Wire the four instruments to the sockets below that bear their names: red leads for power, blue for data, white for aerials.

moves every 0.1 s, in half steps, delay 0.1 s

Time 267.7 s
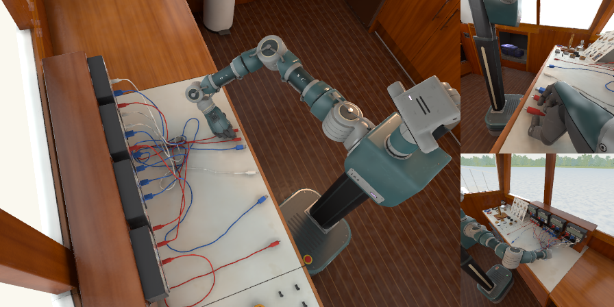C562 R526788423556583500531480407011t517528606i517566608m506543574r490540566l479539559e555710456

R499504512521500507500
R499504512524500510500
R498502508519500507500
hold
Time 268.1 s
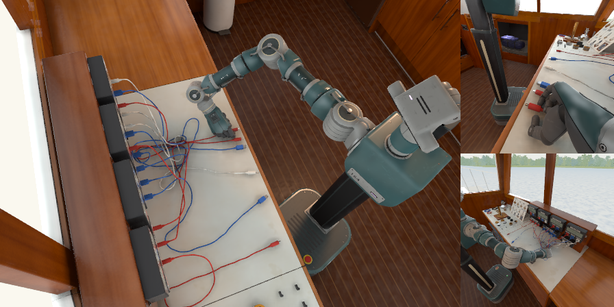C562 R526789426552585511531493405011t517528606i517566608m506543574r490540566l479539559e556709457

hold
hold
R505500495t500502501i500497500
R508500494t501505501i501495500
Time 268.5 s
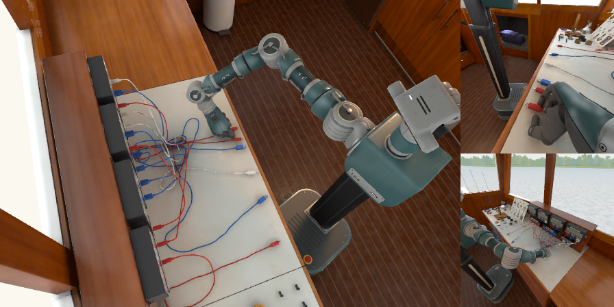C562 R525789427551585514531497405011t517528606i517566608m506543574r490540566l479539559e556709457

R507500496i501495500
R505502497t500503500i501494500
Ri500494500
Rt499501500i500494500
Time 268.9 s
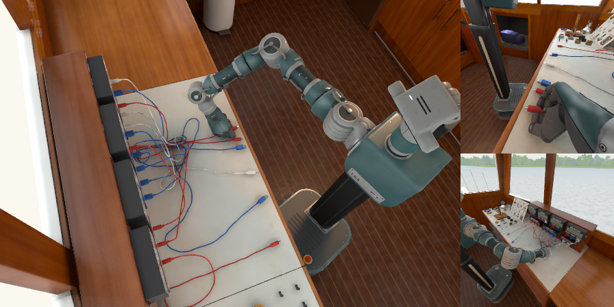C562 R526789426551585514531497405004t518533607i518561608m506543574r490540566l479539559e557709458

R504498499t499499499i500497498
R502494499t500505497i502493496m500501499r500501498l500501499
R502486499t500510495i502489494m501500497r500500497l501500497
R502476499t500506498i501493497l501501497
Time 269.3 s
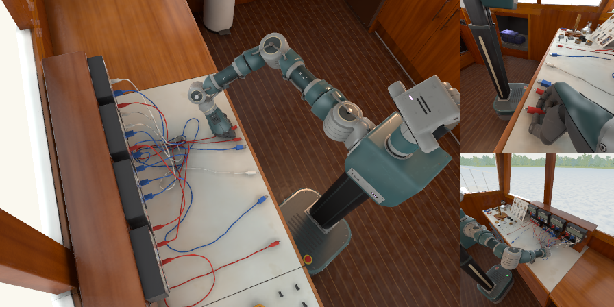C562 R526789426551585514531497405003t518532606i518558608m506543573r490540566l479539559e557709458

R500462494t500504498i500495498m500500497r500500497
R494448484500498502500m500500497r500500497l501500498
R489428452501488504500i501495498m500500497l500500498
R487414420500472508500t500505497m500500497r500500497l500500498
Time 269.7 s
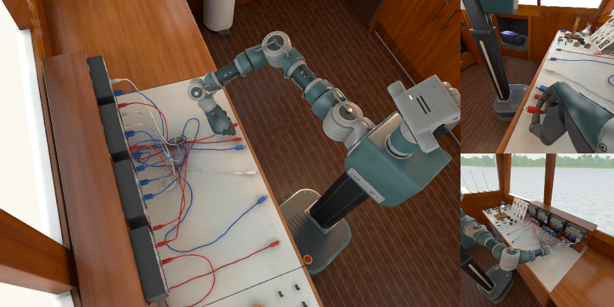C562 R525782424551585514532497405002t518533606i518557608m506543570r490540562l479540556e559708459

R489420396500450515500i501494497m500500497l500500498
R491436387502434515500m500500497r500501497l500501498
R494454383510422511500m500500497l500501498
R498466386515416508500t500504498i501495497l500501498
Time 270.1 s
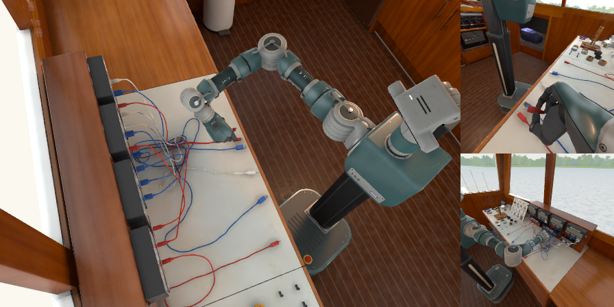C562 R522767406536589529560502420002t518533606i518557608m507543566r491540559l479540553e551708454

R499474388514412510500m500501498r499501499
R500478393512410511500r499501499l500501499
R499482395507408512500m500501499
R499486397503408513500i501494497r500501499
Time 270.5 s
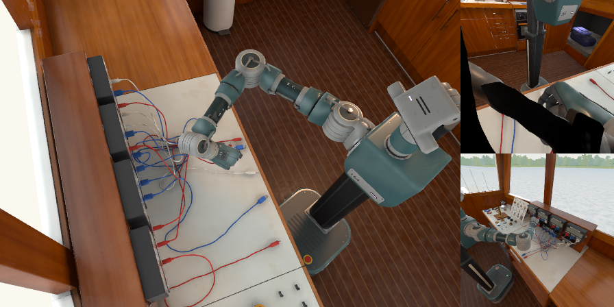C562 R520761384504586551595513471002t518533606i518557608m507544563r490541557l478541551e532707432

R495490396499408512500r500502499e456436380
R493492397497410512500e470404381
R490492399496410507500t500506497i501493497e484408383
R490498399497410503500t500507496i501492496e494438391
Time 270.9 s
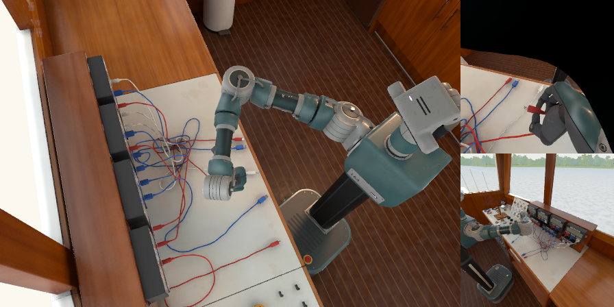C562 R516758362464584541591522534003t518533607i518557608m507545563r490543556l478542551e522697407

R484502397500412500500t500508496i502491495e498464401
R481504394503414497500t500507497i501492496e500486407
R478508391506416493500t500505497i501493496e503494412
R476510389508418492500t501507496
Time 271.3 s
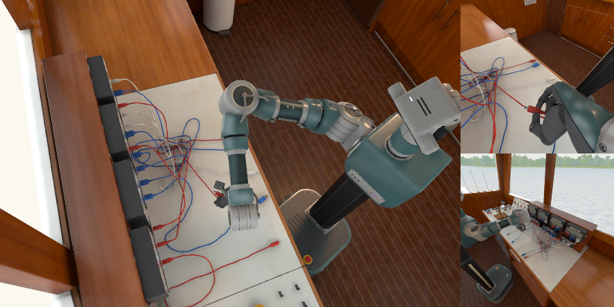C562 R512759340447584512553522582002t518534606i518557608m507545563r490543556l478542551e522688385

R470514387512422493500t501508496i502491496
R465518384517426498500t501509495i502490495
R455524382518432502500t501510494i502490494
R449530382517440506500
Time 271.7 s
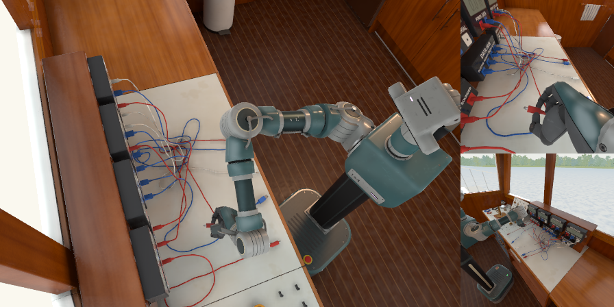C562 R505762316450586490502512599002t518533607i519557608m507545563r490543556l478542551e524688367

R439536390515456506500i502490494
R434540399511468507500
R439536421
R450530444500494502500
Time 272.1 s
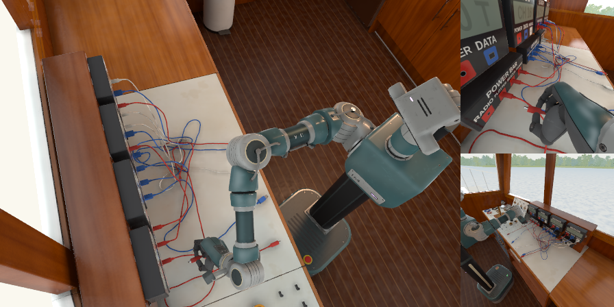C562 R492768293452586483468500595002t518534606i519557607m507545563r490543556l478542551e529694349

R463520468e513542472
R476514482e506540483
R487508493t501508496i502492496e502530492
R497504497t501505497i501495498e501518494
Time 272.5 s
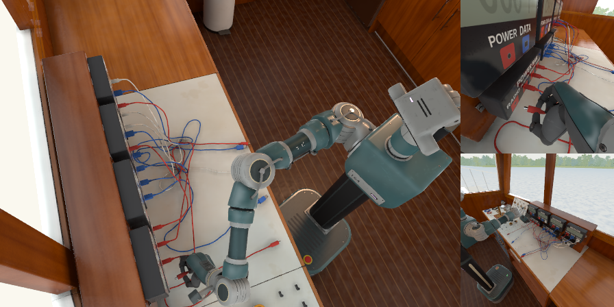C562 R483773284452586482465500594002t518534606i519557607m507545563r490543556l478542551e532703342

Rt500504498i500496498e500510500
R502498500
hold
hold
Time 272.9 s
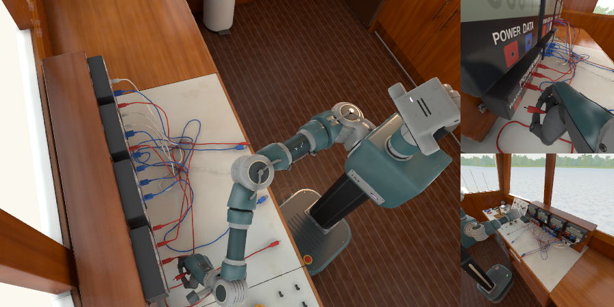C562 R483774283452586482465500594002t517534607i519557608m507545563r490543556l478542551e532705342

hold
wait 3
R499496498500512502500
R495496495500524502500
R494496492500524502500
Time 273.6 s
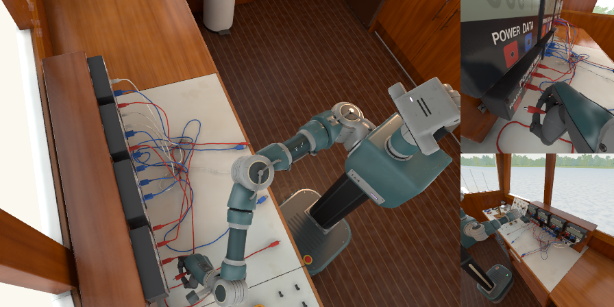C562 R482774283451585483468500595002t517534607i518557608m507545563r490543556l478542551e533705341

R493498496500516500500
R492496498498508501500
R492498498
R495498497
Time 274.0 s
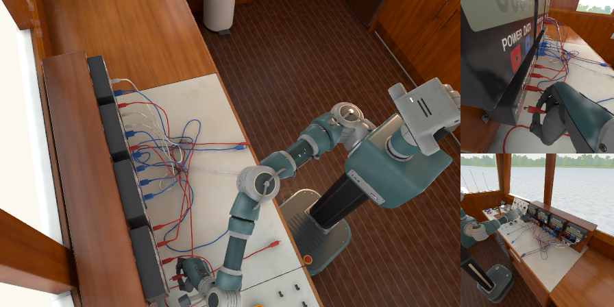C562 R480773282449585489480501598002t517534607i518558608m507545563r490543556l478542551e537708335

R495500497
R497498497
R496498499
R498498500
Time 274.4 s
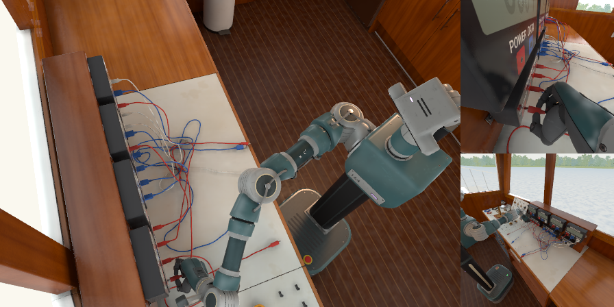C562 R478773282448585489480501598002t517534607i518558608m507545563r490543556l478542551e538709334

Rt502505497i501494497
Rt502506497i501492497
Rt502507496i501492496
Rt502508495i502491495
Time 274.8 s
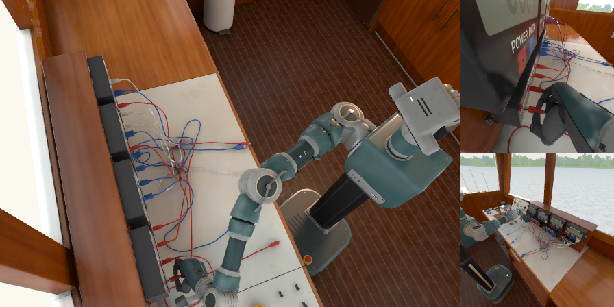C562 R478773282448585488480501598002t517534606i518557608m507545563r490543556l478542551e538710334

Rt502510495i502490495
Rt503513493i503487493
R497494497499502506500t504523485i505478485m500500501r500499501l500500501
R493490494495504513500t506531476i507472477
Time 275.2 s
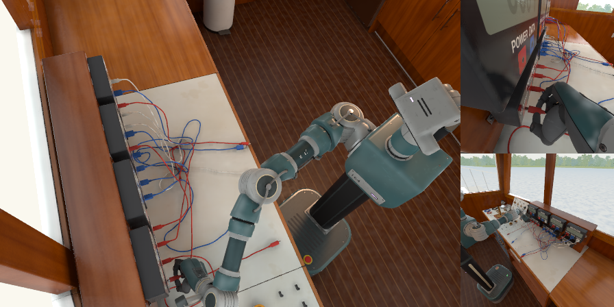C562 R478773281448585488480501598002t517534606i519557607m507545563r490543556l478542551e538710334

R489490493495506513500
R487492493498508510500t506531475i508471475r500501499l500500499
R485492494499508506500t507531475i508470474m500500499
R484492496499506506500
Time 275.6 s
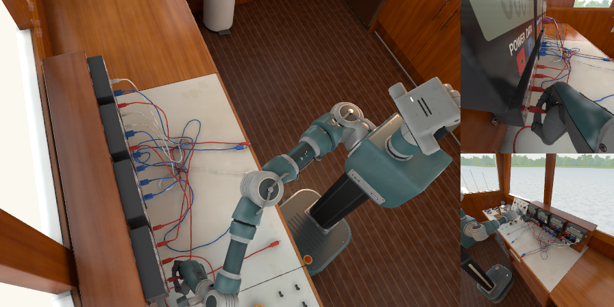C562 R476773280442581489484502599000t515536606i518558608m506545564r490542557l478542552e540711332

hold
hold
hold
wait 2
R498496501t508526478i508470476m500500501l500500501
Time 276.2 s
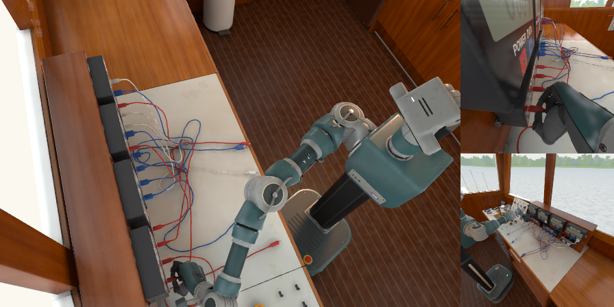C562 R475772280441580490486503599000t514538606i518560608m507545563r490543556l478542551e542713329

R505496503500500500500t506515491i504482489m500499505r500500503l500500503
R507498506t503498500i500499498m500500506r500496506l501498506
R506496508t502491501i499506500m500498508r500498505l501498507
R516486510t503490500i499508500m500498505r500499504
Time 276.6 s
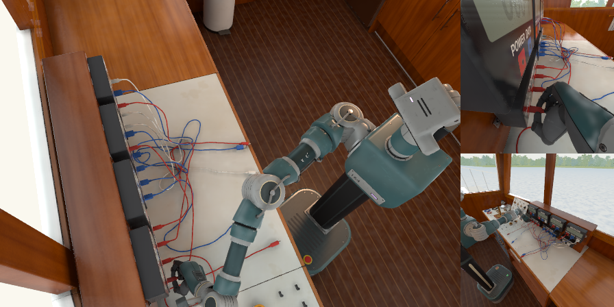C562 R476773280441580489486503599001t516535606i518559607m507544568r490541560l478540555e541712331

R529474515t502491500i499508500m500499504r500499504l501499503
R550460533t501497500i500503500m500501503r500500503
R567452554t500501500
R578452577490514498500i500498500r500500502
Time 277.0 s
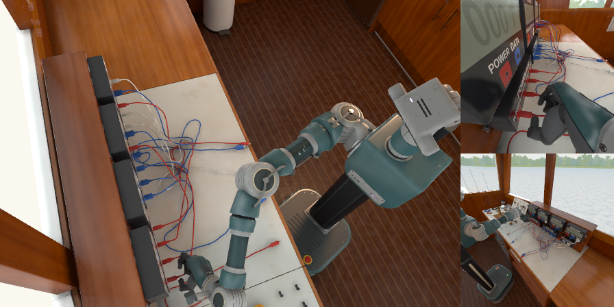C562 R483767285441580490486503599014t518526606i517567607m507543573r490540565l479539559e536705337

R581458596479530495500e457442590
R577470606469548490500e467438593
R569478604462564486500e472450596
R560486597461576484500e472476602
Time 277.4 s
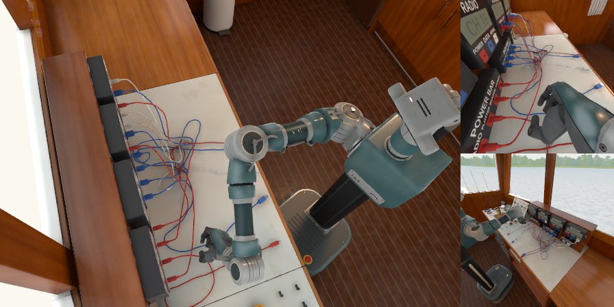C562 R499760305442581490510519598011t518528606i517566607m507543574r490540566l479539559e527692355

R553492592461584484500
R548496588465588483500
R543498583469592484500
R540500578473594483500
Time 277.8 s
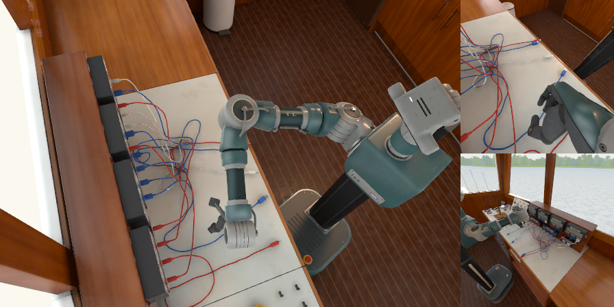C562 R510759324448585500563539567011t518528606i517566607m507543574r490540566l479539559e522690377

R536502577477596484500
R535504575482596481500e509518614
R531506574486596480500e517528615
R530508571489594479500
